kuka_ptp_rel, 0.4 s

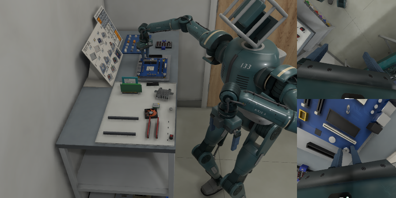R joints 78 101 -99 54 -76 75 -147, 184 -770 904, -1 0 -100, 99 15 -1, 26. L joints 106 58 -84 108 105 -106 53, 413 262 1115, 0 0 -100, 0 100 0, 110. Torso joints 405. Base. Camera 1015 811 1916, -37 -70 -62, -87 50 -4

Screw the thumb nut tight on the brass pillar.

R: PTP_REL {A1 -0.44, A2 -0.16, A3 0.22, A4 -0.31, A5 0.44, A6 0.02, A7 -0.78}
R: GRIP(12.7)
L: PTP_REL {A1 -0.02, A2 -0.02, A3 0.00, A4 -0.05, A5 -0.02, A6 0.00, A7 -0.03}
